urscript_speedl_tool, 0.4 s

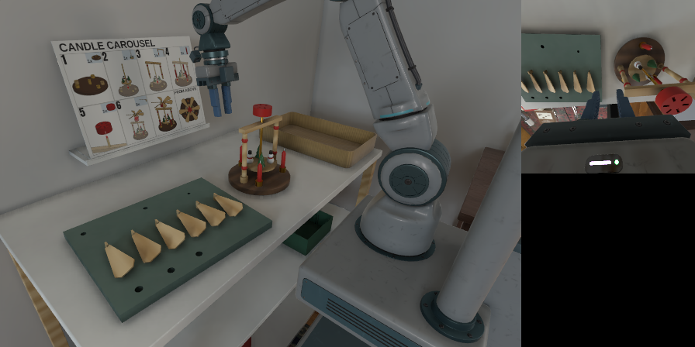R -94 246 810, 13 99 -10, 62 0 79, 30. Base. Camera 504, 2 48 88, 100 -4 0

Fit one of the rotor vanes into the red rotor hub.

speedl(in_tool([-0.038, -0.151, 0.222, 0.06, -0.37, 0.18]), a=5)
rq_move(209)
set_base([0.000, 0.000, 0.000])
